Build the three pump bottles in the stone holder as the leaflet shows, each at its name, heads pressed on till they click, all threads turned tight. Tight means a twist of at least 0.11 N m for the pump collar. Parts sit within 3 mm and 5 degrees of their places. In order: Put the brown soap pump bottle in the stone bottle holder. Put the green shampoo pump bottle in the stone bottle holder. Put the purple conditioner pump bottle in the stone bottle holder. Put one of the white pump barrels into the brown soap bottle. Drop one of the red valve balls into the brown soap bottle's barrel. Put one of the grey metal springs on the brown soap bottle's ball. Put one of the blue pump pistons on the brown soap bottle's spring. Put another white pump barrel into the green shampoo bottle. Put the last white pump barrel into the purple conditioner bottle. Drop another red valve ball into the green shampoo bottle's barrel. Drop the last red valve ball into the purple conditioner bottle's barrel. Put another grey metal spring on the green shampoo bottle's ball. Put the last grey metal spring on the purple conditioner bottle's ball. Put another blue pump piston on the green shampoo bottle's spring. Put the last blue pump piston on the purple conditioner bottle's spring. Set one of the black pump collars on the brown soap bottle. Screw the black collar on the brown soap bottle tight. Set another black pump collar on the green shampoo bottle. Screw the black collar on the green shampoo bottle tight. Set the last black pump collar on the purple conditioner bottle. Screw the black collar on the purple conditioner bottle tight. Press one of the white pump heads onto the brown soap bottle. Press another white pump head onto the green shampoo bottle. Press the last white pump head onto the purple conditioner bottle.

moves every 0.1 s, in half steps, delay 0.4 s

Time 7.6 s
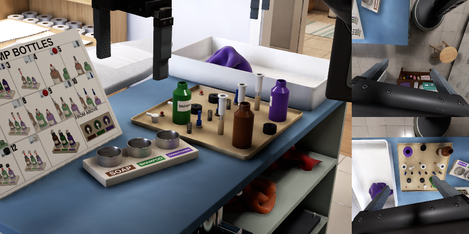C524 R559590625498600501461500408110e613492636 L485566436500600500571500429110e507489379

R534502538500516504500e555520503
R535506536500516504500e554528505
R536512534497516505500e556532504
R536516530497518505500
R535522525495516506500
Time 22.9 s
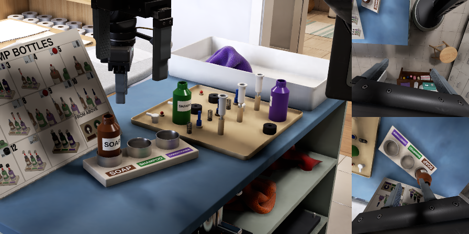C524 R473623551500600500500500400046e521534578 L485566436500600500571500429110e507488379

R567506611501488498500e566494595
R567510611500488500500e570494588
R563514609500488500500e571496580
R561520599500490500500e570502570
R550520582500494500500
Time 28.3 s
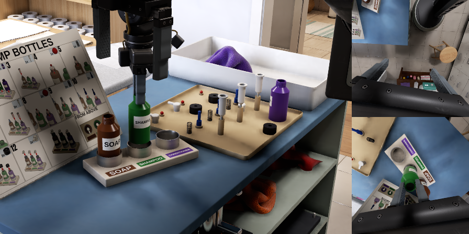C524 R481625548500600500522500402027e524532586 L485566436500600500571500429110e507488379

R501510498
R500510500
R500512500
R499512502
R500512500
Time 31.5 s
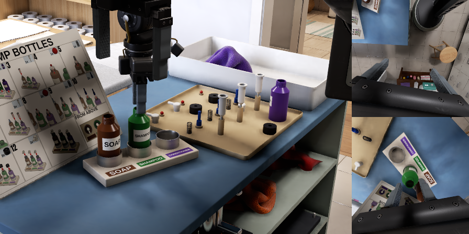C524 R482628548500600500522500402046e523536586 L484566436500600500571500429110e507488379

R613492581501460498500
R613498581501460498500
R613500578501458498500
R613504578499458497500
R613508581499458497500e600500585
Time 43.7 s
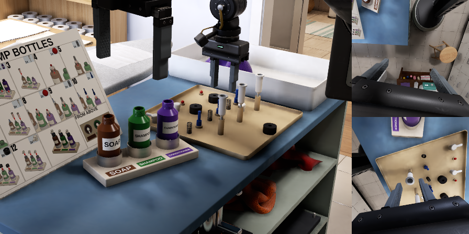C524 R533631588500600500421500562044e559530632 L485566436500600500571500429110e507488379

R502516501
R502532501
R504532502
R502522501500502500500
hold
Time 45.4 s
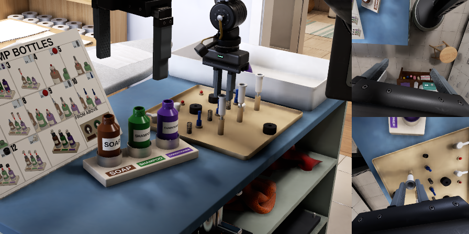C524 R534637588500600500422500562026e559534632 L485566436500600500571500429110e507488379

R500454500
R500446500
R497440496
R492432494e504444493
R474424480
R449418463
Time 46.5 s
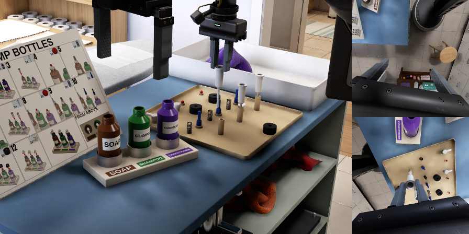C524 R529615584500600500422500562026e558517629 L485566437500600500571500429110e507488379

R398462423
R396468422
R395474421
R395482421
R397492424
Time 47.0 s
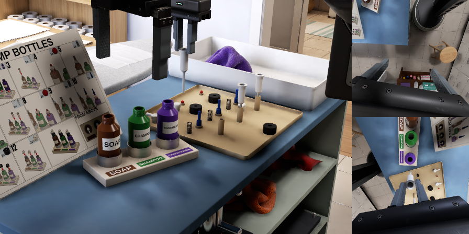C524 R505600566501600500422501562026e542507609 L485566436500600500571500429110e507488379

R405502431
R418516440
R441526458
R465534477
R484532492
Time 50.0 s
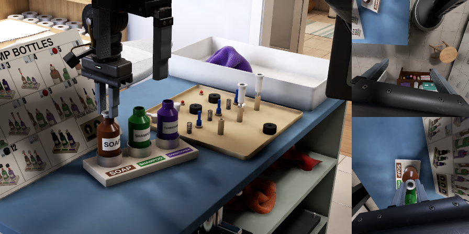C524 R465629536500600500422500562026e518535559 L485566436500600500571500429110e507488379

R500504500
R500504500
R500500500
hold
hold
hold
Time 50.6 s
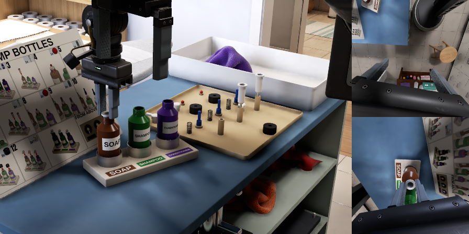C524 R465629537500600500422500562026e518535559 L485566436500600500571500429110e507488379

hold
hold
R500500500500500500511
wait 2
R502500501
R502498501
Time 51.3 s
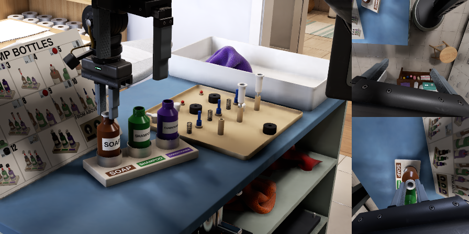C524 R465629537500600500422500562026e518535559 L485566436500600500571500429110e507488379

R502484505
R503466511
R513462536
R527470570
R537490602500498500500
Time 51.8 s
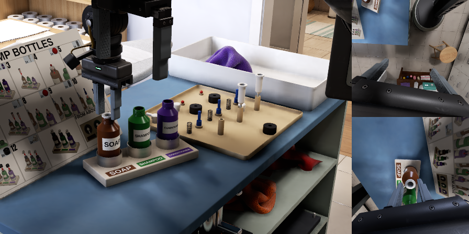C524 R465629537500600500422500562037e518535559 L485566436500600500571500429110e507488379

R543506621
R547520628
R547528628
R543534621500498500500
R544540620
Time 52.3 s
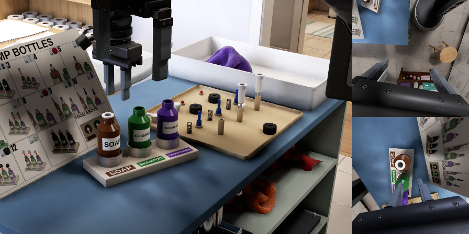C524 R470623552500600500421500562037e521528574 L485566436500600500571500429110e507488379

R544546620e545532584
R544550620e547540578
R542556619500498500500e548546572
R541562613e548554563
R535562594
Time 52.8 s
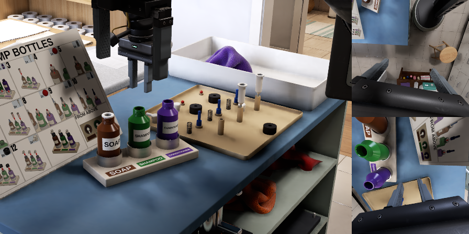C524 R482631583500600500421500561037e531529601 L485566436500600500571500429110e507488379

R529562575
R517554549
R510548528500500500500
R503532511
R501522503
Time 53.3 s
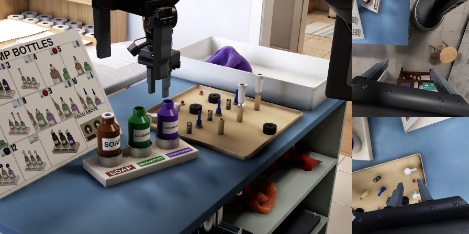C524 R492646611500600500420500560037e542541618 L485566437500600500571500429110e507488379

hold
R501502498
hold
hold
R500518500500500500488
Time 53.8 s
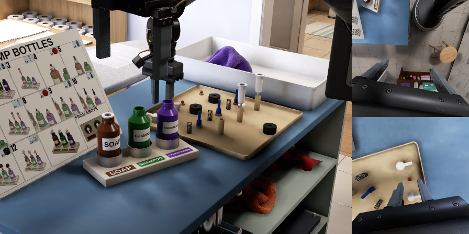C524 R494655616500600500420500560037e544548619 L485566436500600500571500429110e507488379

R501534498
R503534499
R500520500
R500510500
hold
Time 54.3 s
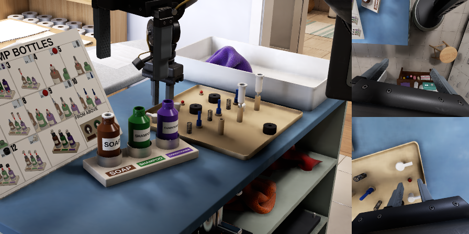C524 R494658616500600500420500560037e544549618 L485566436500600500571500429110e507488379

hold
hold
hold
hold
hold
R500500500500500500497
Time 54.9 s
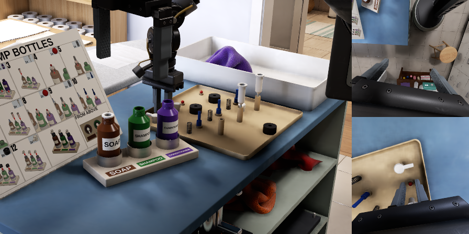C524 R494662616500600500420500560025e543553617 L485566436500600500571500429110e507488379

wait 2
R502500501500500500497
hold
R500498500500500500497
hold
R500500500500500500497
hold
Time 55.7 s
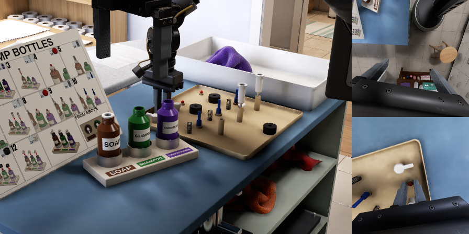C524 R494662616500600500420500560019e543553617 L485566436500600500571500429110e507488379

R500500500500500500497
hold
R501500498500500500497
hold
hold
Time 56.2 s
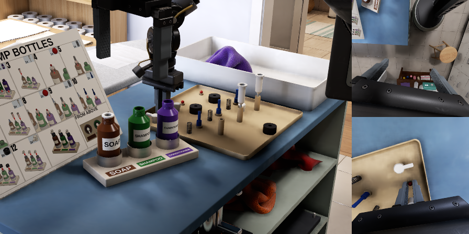C524 R494662616500600500420500560013e543553617 L485566436500600500571500429110e507488379

R499488497
R499468493
R490444475
R481428445
R469422416
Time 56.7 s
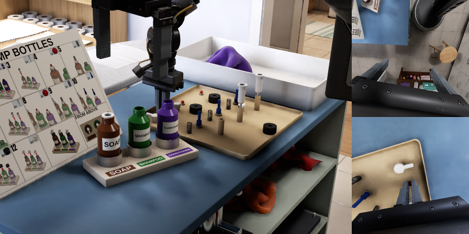C524 R494661616500600500420500560009e543553617 L485566436500600500571500429110e507488379

R463424398
R458434389
R458440381
R459446382
R459450384
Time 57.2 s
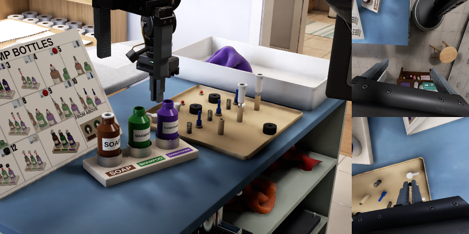C524 R489646603500600500420500560009e541544616 L485566437500600500571500429110e507488379

R456452380
R457458379
R457462379
R457466379
R461476388
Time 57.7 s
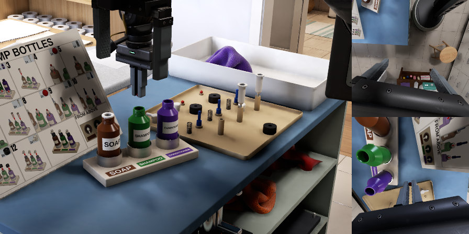C524 R479632574500600500420500560009e530536600 L485566436500600500571500429110e507488379

R466488404
R475506431
R485522459
R495528484
R498520499
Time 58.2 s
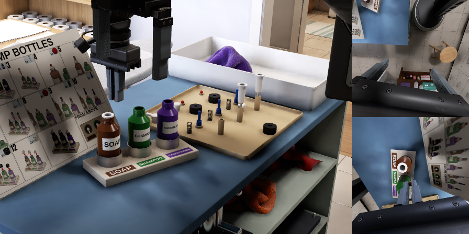C524 R468623544500600500420500560009e520533573 L485566436500600500571500429110e507488379

R499510502
hold
hold
hold
R500500500500500500521
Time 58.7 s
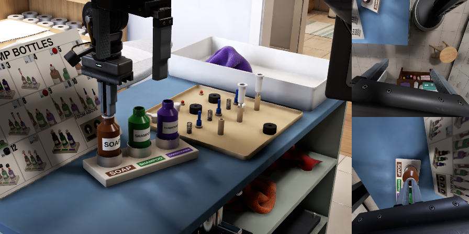C524 R465628537500600500420500560009e518537560 L485566436500600500571500429110e507488379

hold
hold
hold
hold
hold
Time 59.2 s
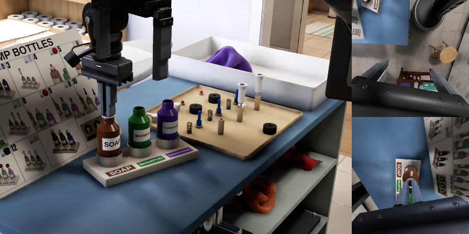C524 R465628536500600500420500560010e518538560 L485566436500600500571500429110e507488379

R503488504
R509468509
R527456530500504500500
R554458562500508500500
R577470587500510500500e531456635
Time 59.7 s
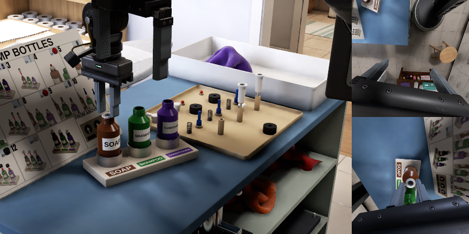C524 R465628536500600500420500560030e518538560 L485566436500600500571500429110e507488379

R590488600500512500500e543468639
R595506603498514499500e552486635
R594522600499516497500e558504627
R592534597499516497500
R591546594501516498500
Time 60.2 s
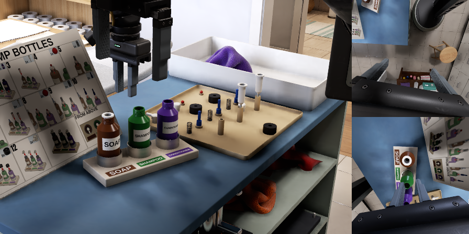C524 R476619549499600501423499564030e522529579 L485566436500600500571500429110e507488379

R584558591500514500500
R578572585500514500500
R566582572499514497500
R549586550499510497500
R528578528500506500500
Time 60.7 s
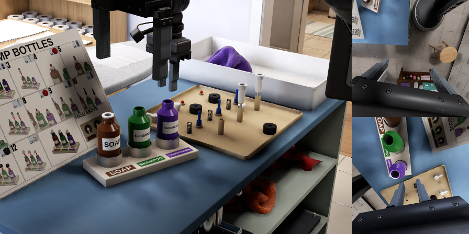C524 R501628576499600500433499575030e540532615 L485566436500600500571500429110e507488379

R513564514
R504542505
R502522501
R500510500
hold
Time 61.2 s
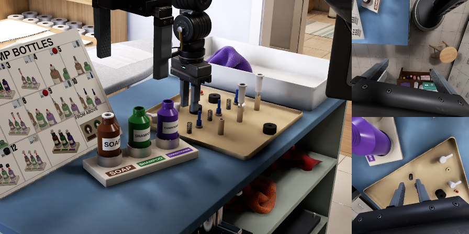C524 R512647588500600500439500580030e548544624 L485566437500600500571500429110e507488379

hold
hold
R500518500
R500534500
R502534501
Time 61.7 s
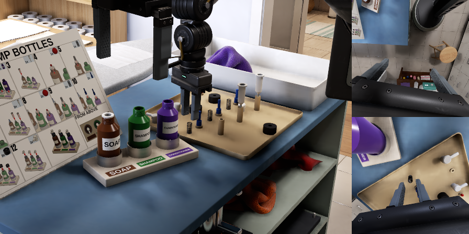C524 R513651588500600500439500580030e549548624 L485566436500600500571500429110e507488379

R500522500
hold
hold
R500500500
hold
hold
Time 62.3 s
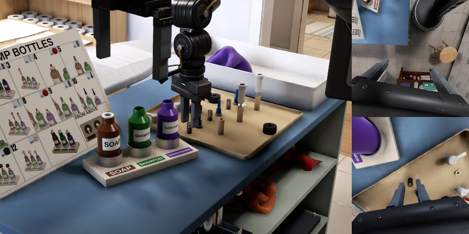C524 R513657588500600500440500580030e548552623 L485566436500600500571500429110e507488379

R500500500500502500496
hold
hold
R503500499500498500496
hold
R500500500500500500496
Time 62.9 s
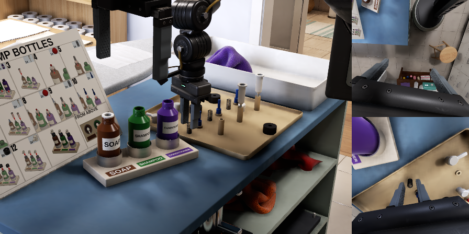C524 R512658588500600500440500580026e548552623 L485566436500600500571500429110e507488379

hold
R500500500500500500496
hold
R500500500500500500496
hold
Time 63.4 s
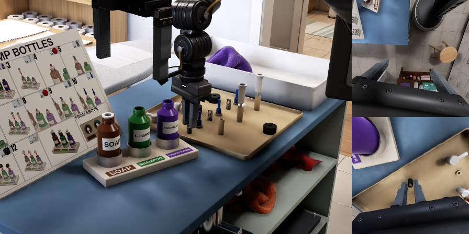C524 R513658588500600500440500580018e548552623 L485566436500600500571500429110e507488379

hold
R500488500
R500470500
R498448499
R496428495
R488408485
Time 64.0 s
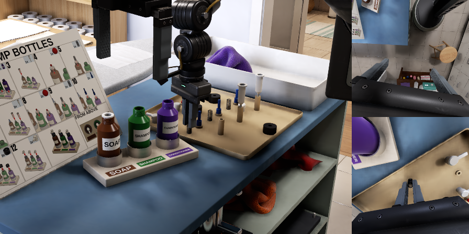C524 R513658588500600500440500580013e548552623 L485566436500600500571500429110e507488379

R474392468
R454390449
R438400432
R426418417e435432417
R418434410e431436399
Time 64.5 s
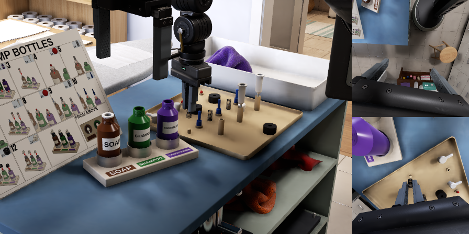C524 R511644587499600500440500580013e549543624 L485566436500600500571500429110e507488379

R414448406e434454392
R413462403
R411474402
R410486404
R414498409
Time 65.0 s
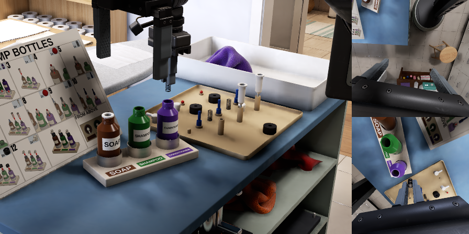C524 R496620570500600500440500580013e536526608 L485566436500600500571500429110e507488379

R426510417
R444522438
R465530464
R482532486
R494522499
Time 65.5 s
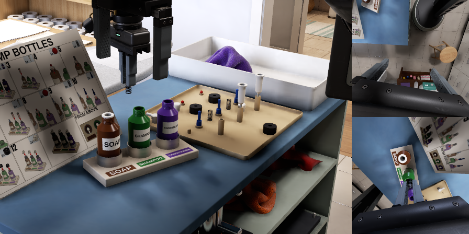C524 R473614546501600500440501580013e522525577 L485566436500600500571500429110e507488379

R499512502
hold
hold
hold
R502500501
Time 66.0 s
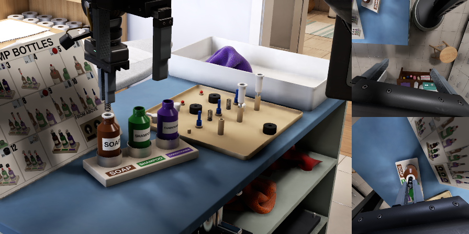C524 R465621537500600500440500580013e518532561 L485566436500600500571500429110e507488379

hold
hold
hold
R500500500
hold
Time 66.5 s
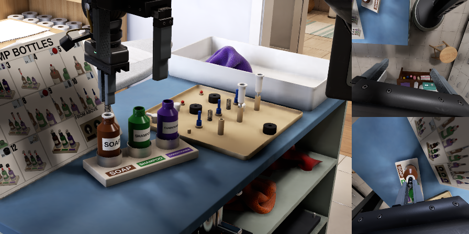C524 R465621536500600500440500580013e518532561 L485566436500600500571500429110e507488379

R500504500
R500506500
R499508502
R500510500
R500512500
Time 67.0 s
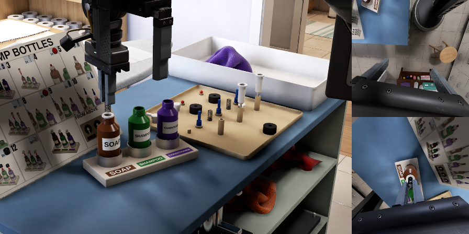C524 R465621537500600500440500580013e518532561 L485566436500600500571500429110e507488379

R500512500
R500510500
R500510500
R500510500
R500512500
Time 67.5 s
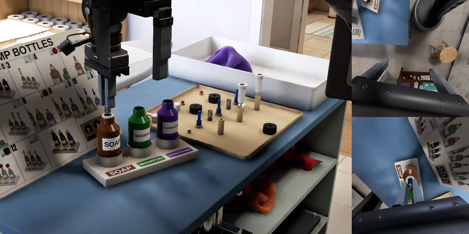C524 R464624537500600500440500580013e518534561 L485566436500600500571500429110e507488379

R500512500
R502510501
R502506501
hold
hold
